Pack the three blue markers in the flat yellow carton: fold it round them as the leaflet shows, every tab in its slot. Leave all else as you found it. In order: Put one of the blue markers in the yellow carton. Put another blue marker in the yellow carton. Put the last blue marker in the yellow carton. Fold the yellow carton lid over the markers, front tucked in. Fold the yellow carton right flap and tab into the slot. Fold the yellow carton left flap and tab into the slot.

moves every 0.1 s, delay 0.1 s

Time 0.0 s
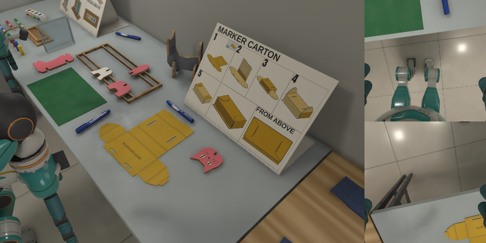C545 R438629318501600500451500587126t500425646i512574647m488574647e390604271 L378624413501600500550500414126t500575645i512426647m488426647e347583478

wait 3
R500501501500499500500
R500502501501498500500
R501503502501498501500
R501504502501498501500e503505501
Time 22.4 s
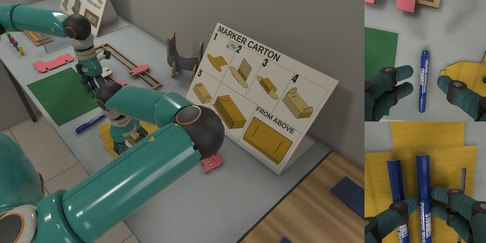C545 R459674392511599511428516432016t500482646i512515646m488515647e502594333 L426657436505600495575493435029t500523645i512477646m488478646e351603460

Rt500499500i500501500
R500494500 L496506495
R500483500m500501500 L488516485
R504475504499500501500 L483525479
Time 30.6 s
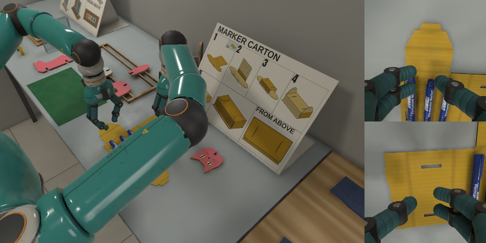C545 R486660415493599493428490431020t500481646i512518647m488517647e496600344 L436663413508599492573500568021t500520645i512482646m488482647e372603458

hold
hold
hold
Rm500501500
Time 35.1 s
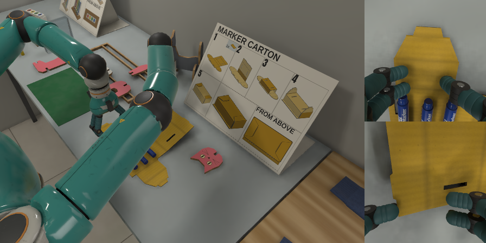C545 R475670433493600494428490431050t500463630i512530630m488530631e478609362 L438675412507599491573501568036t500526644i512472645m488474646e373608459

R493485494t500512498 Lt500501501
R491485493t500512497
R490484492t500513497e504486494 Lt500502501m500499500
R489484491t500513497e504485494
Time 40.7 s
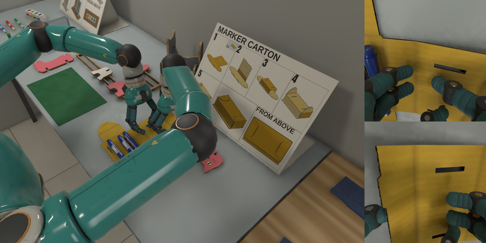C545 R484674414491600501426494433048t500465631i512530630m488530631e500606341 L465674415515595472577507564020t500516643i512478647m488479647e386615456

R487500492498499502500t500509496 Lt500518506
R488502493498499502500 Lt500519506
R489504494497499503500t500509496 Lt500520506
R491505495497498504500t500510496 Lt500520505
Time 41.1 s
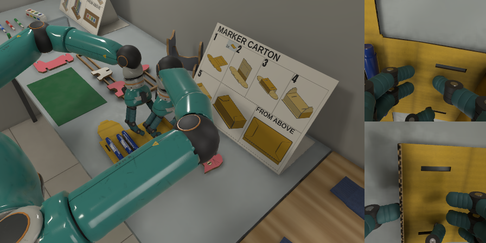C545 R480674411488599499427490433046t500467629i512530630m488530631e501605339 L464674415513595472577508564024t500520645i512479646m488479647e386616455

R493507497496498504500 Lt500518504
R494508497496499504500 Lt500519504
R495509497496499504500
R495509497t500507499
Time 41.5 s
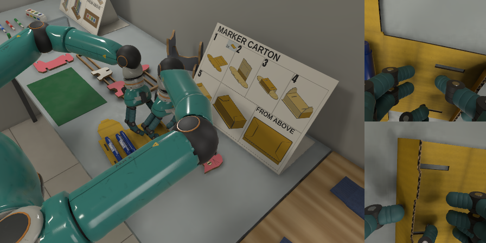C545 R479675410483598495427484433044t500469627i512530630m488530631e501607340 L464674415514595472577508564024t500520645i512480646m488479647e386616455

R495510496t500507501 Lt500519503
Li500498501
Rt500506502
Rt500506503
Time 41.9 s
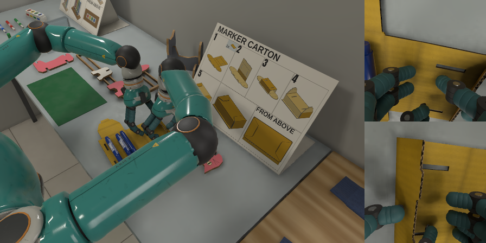C545 R479676410483598495428484433044t500470626i512530630m488530631e501607340 L464674414514595472577507564025t500522646i512481646m488479647e386615456

R495509497t500506503 Li500496501
R495508497t500506504
R496504497498499501500 L500512503t500517503
R497500498499499500500t500505504 L500511503i500495501
R501496502500499499500 Lt500517502
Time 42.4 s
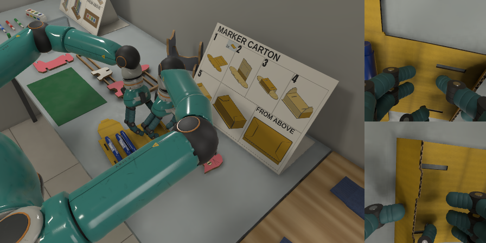C545 R479674410483598495428484433044t500469630i512530630m488530631e501607340 L464674414514595472577507564025t500522645i512481646m488479647e386615456

R505493507501499498500 L500510503500500502500i500495501
R512488512501500497500t500504500 L500508502504498497500
R516485514501500496500t500502499 L498505501508495492500e490491503
R514481512501500496500t500500498 L497502499510495490500t500497499i500502500m500503499
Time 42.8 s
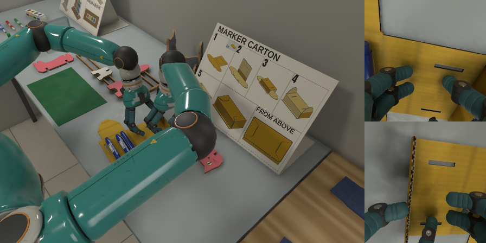C545 R482670413487599497427488433040t500473632i512530630m488530631e500605341 L464674415519596477575501566038t500533647i512477646m488479647e385615456

R509481509501500498500t500496498 L498499499509496490500t500483496i500507499m500506498
R504486505t500495498 L499493499505497493500t500476494i500510498m500510497
R500492503501500500500 L498486500502499498500i500509498
R498495501501500501500 L485486497501501504500i500506498
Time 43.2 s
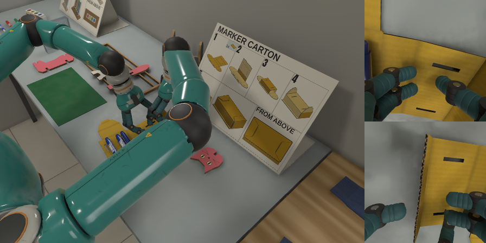C545 R486663416490599498427491432043t500470630i512530630m488530631e497601343 L464672415531594488571485569016t500518643i512483645m488485645e381611457

R497495501 L469490495501501509500t500507503i500494502m500492502
R497495502500500501500 L455490494501502512500
R497496502500500501500 L449490494500502514500
R498496501501500501500 L458498495500502512500
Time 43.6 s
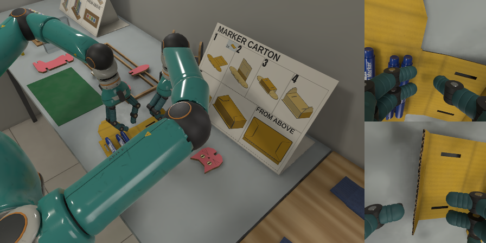C545 R484661417488599499427490432044t500469629i512530630m488530631e497600343 L448667413518598489574494567022t500520645i512481646m488481646e376606458

R498496501501500501500 L473507496500502509500
L487507498
L496503499500500502500
hold
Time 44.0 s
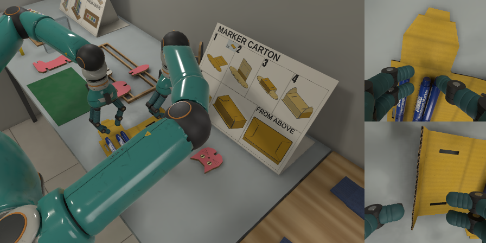C545 R484659417487599500427490432044t500469629i512530630m488530631e497600343 L438668412507599489575502566025t500522645i512479646m488479646e372605459

R500500500
R500501500500501500500 L502500501
R500503501499509500500 L511500502498502499500e505500499
R501506501498516500500 L522500503495505499500e511502498
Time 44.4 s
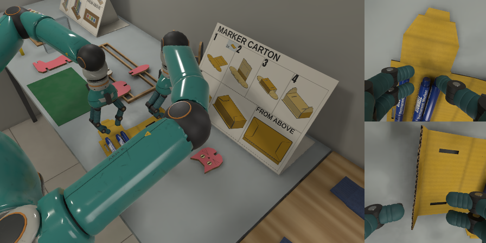C545 R484659418487599500426490434044t500469629i512530630m488530631e497600343 L439668412507599489575502566025t500522645i512479646m488479646e372605459

R502511499499512499500 L533500505492507499500
R504516496 L541500507491509498500
R505517494 L541503507491509497500
R504519494500500500500 L535509506492507498500
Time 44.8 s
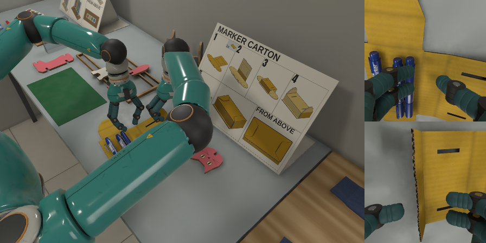C545 R485665417488599501417490445044t500469629i512530630m488530631e498601342 L454668414507597476582508556026t500522645i512479646m488479646e380608457

R502519495501501499500 L522516504495504499500
R501519495501500498500 L508519502498502499500
R499516496501500498500 L501518501
R497512497501500498500 L500516500
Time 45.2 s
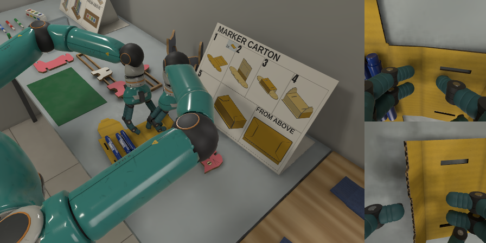C545 R486673414490599502417492445044t500469629i512530630m488530631e500605340 L462674415506595469586510550025t500521645i512479646m488479646e387615455

R496506497501500499500 L499514499t500502501
R495501497 L498514499
R494497496 Lt500504502i500502501
R493496495
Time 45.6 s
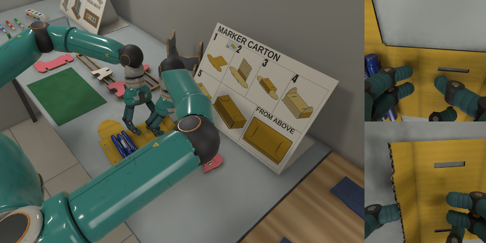C545 R484675413491600503417494445045t500468629i512530630m488530631e501605339 L462675415508595470586509551024t500519644i512477646m488479646e387615455

R491496494499500501500 L499513500t500505503
R489497493 Lt500506503i500503501
R489499493499500502500
R490501493498500503500t500503499 L500514500t500508503i500504501
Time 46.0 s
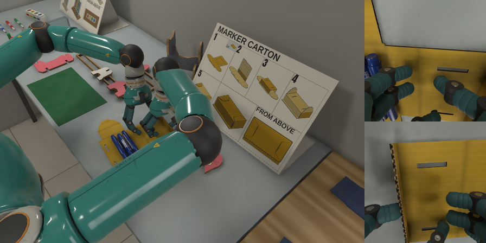C545 R479673410490599502417493445047t500466630i512530630m488530631e502604337 L463675415508595470586509550024t500519644i512477646m488479646e387615455

R490504494497500503500 Lt500509504i500505502
R491506494497499503500t500506498
R493507495497499504500t500507498 L499514500t500510504i500506501
R495508497497500505500t500507498e500504501 Lt500511503
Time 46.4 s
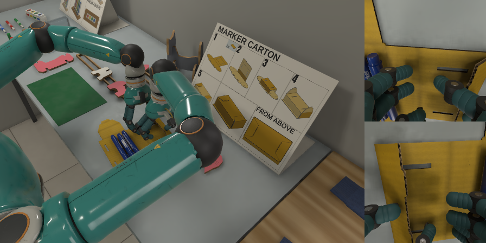C545 R475674408486599499417488445048t500465630i512530630m488530631e503604337 L463674415507595470586510550024t500519645i512477647m488479646e388615455

R497509498497500505500t500506499e499504503 L499515499t500511503
R497509498497499504500t500505500 L498515499t500512503i500506500
R498508499498499503500 Lt500512503
R500506500t500502501 L499515499
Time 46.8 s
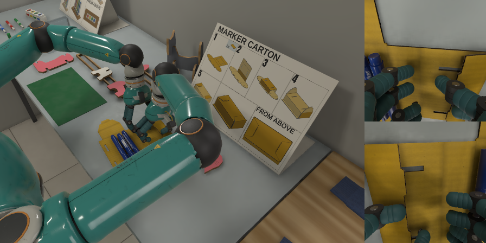C545 R474677406481598496419481445042t500471628i512530630m488530631e502606337 L462674415507595470586509550025t500521645i512479647m488479646e387615455

Rt500500501 Lt500512503
Rt500499502
Rt500498502 Li500503499
hold
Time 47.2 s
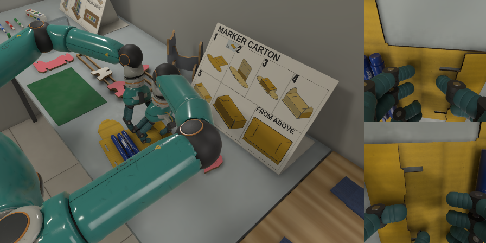C545 R474677406480598496419481445041t500472628i512530630m488530631e502607337 L462674415508595470586509550025t500522645i512480647m488479646e387615455

Rt500497502 Lt500512503
R501504501
R501502501t500496502 L499514500
R503497502500501499500 L499512500
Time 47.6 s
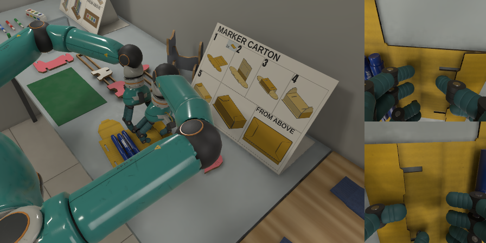C545 R473677406480598496419481445042t500471629i512530630m488530631e502607337 L462674415508595470586509551025t500521645i512479647m488479646e387615455

R505492504501501498500t500496501 L499511500t500513504
R508490506502500498500t500496501 Li500502500
R513489508502500497500 L499510500501499499500
R518487510501500496500 L499507499505497494500
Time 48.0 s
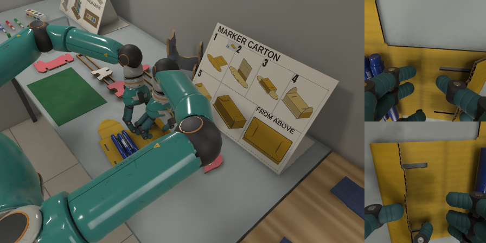C545 R476673408483599498418485445046t500467630i512530630m488530631e502604337 L462674415509595471586508551024t500522645i512481646m488479646e387615455

R519484511501500495500 L499504498508495489500t500512503i500499500
R515481509t500501499 L499501498508495487500
R509482506501500498500t500502499 L499497498506496489500t500502499i500499501
R503488504 L499490499t500496498
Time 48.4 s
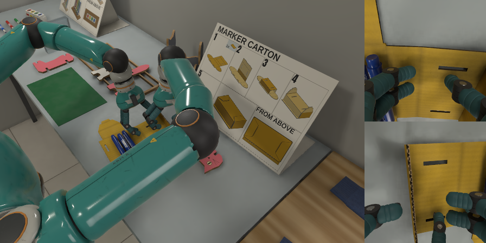C545 R483665412488599499417490445046t500467630i512530630m488530631e501601338 L462674414525595482582488556036t500533648i512481646m488479646e381613457

R499493503501500501500 L494486499501499500500t500491498i500499501
R497495502 L480488500502500505500t500491498
R498495502501500501500 L464490501502502509500t500493499i500499500e485485503
R497495502501500501500 L452489502503502513500e480483502
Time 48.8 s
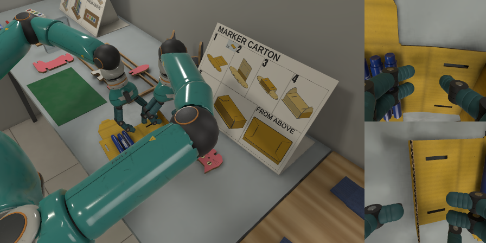C545 R483662413488599500417490445045t500468630i512530630m488530631e500599339 L456669414523596485582489556029t500525646i512479647m488479646e377609458

R498495502 L450492501503502514500e480486502
R498495502500500501500 L462501500502502511500
R498496502 L478507501501501507500
R499499500500500501500 L490506501
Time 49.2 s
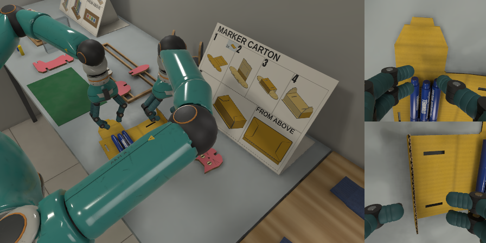C545 R481659414486599501417489445045t500468630i512530630m488530631e500599339 L437667415507599489584500554027t500522646i512479647m488479646e369604459

L497502500
hold
R500501500
hold
hold
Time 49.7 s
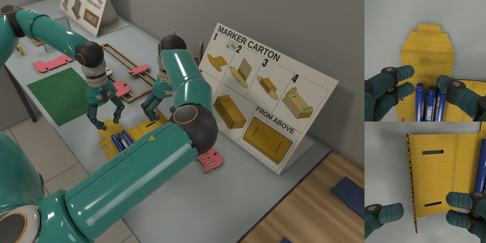C545 R481659414486599501417489445045t500468630i512530630m488530631e500599339 L436668415505599489584502554027t500522646i512479647m488479646e368604459

Rt500497504i500504504m500504504
Rt500486513i500516513m500516512
Rt500472516i500532516m500531516
Rt500466512i500534512m500533512
Rt500470504i500528504m500527504
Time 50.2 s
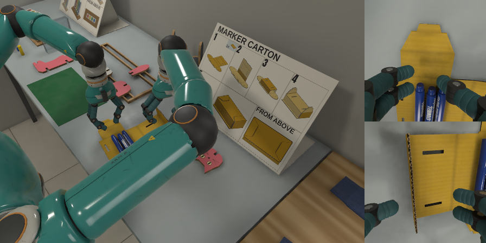C545 R481659414486599501417489445073t500455641i512545642m488546642e500599339 L436668415505599489584502554027t500522646i512479647m488479646e368604459

hold
Rm500507500
Ri500502500m500503500
Rt500502500i500497500m500497500 Lt500502500i500498500m500497501
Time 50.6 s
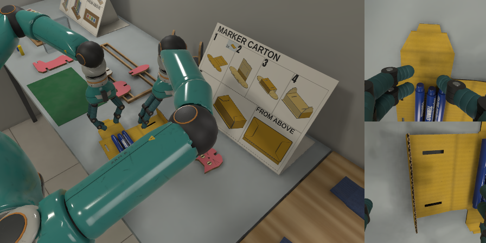C545 R481659414486599501417489445126t500426646i512573646m488574647e500599339 L436668415505599489584502554027t500522646i512479647m488479646e368604459

R499503504501500502500t500511500i500488500m500488500 L500504500t500506500i500494500m500493501
R497506510502500505500t500512500i500488500 L500509499500501500500i500494500
R494510516502499509500t500511500i500489500m500489500 L500513499m500495500
R492514519503499512500t500508500i500489500m500489500 L501515500
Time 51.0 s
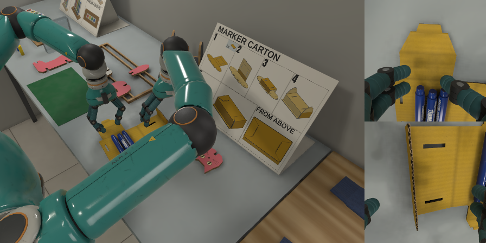C545 R480661417481598503418486445110t500436646i512562647m488563647e500601340 L436671415505599489585502553037t500528646i512474647m488474647e369605459

R492519515503499510500t500506500i500488500m500489500 L500514500
R493523508502500507500t500505500i500488500m500489500 L500511500
R495521503t500506500i500489500m500489500 L500509500
R497515500t500507500i500488500m500489500 L500512500t500501500
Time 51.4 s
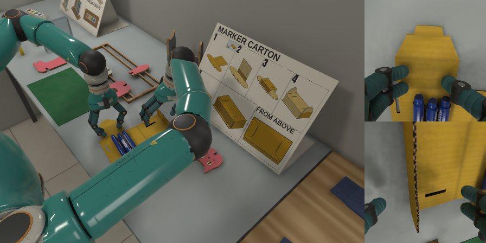C545 R477670422468594506421476443089t500444646i512549647m488550647e498609344 L436675415505599489585501553039t500528646i512472646m488472647e369608460

R496509497t500508500i500488500m500489500 L500513500
R494504495t500509500i500490500m500489500
R493500496t500509500i500495500m500495500 Lt500502501i500501502
R495498498t500509500i500497500m500495500
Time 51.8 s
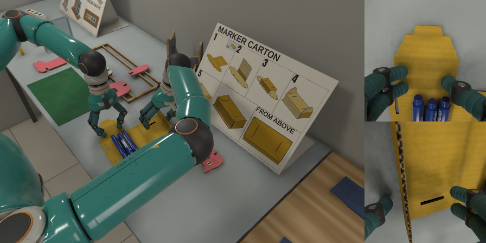C545 R474673420468595506421477443068t500453646i512537647m488538647e499611343 L436675415505599490585501553039t500528645i512471645m488472647e370608460

R498495499t500508500i500498500
R499492499t500499500i500499500m500499500 Lt500503501i500501503
R498490499t500502499i500496499m500497499
R497488498t500507499i500493499m500494499 L499512500i500502503
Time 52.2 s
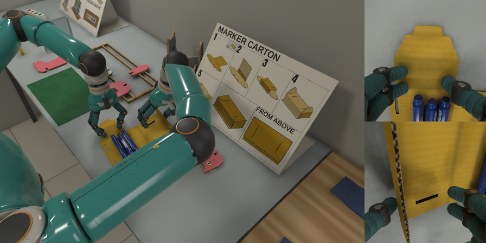C545 R473670420468595506421477443061t500457646i512535647m488535647e500610342 L436675415505599490585501553039t500528645i512472645m488472647e370608459

R495486497t500513498i500490498m500491498 Lt500503502
R493485496 Li500501503
R490484494t500514498i500491499m500491499
R488484492t500503500i500508501m500507501e501487494
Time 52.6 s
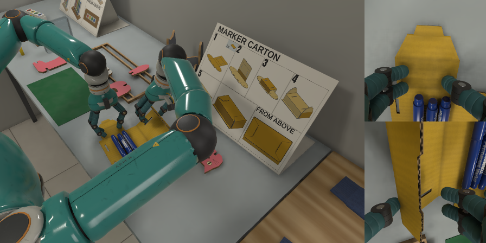C545 R470663418468595507421477443046t500463645i512526645m488527645e500606341 L436675415505599490585501553039t500528645i512472646m488472647e370608459

R486484491t500500501e501487495 Lt500503501
R485484490e501486494 L500513500i500500503
R484485489500500500500e501487494 Lt500503501
R482485488500500499500
